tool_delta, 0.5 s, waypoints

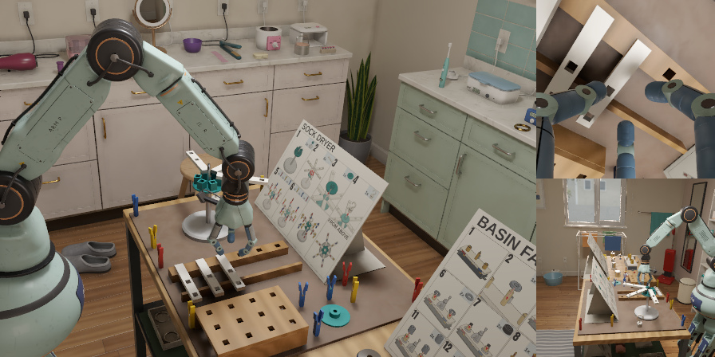R -45 807 1122, -5 99 11, 83 -2 56, 42, tips 0 -28 147, 25 15 146, -25 15 147. Base. Camera 910, 3 48 88, 100 -6 0

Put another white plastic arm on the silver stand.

R491496524500499516499i500500500m500500500 B500500500
